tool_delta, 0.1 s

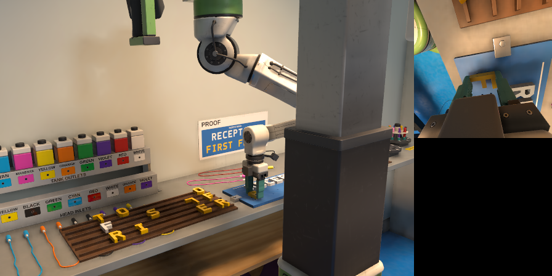R 169 522 1295, 0 100 0, -56 0 83, 49. Base. Camera 1406, -1 23 97, 100 2 0

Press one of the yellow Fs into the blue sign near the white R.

R500500507500500500490 B500500500
